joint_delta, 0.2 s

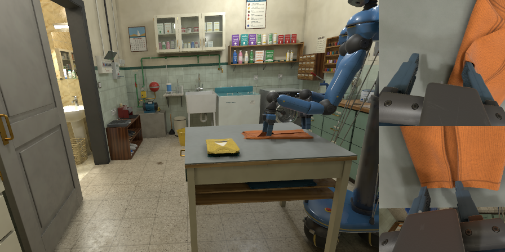R joints -56 9 99 13 -101 31, 282 169 882, -12 23 -97, 46 -85 -26, 44. L joints 23 12 96 -1 -103 5, 492 391 886, 9 5 -99, 47 -88 0, 75. Torso joints 725. Base. Camera 249 1704 1298, 52 -81 -27, -85 -52 -5

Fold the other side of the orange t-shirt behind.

L488503498499500512500
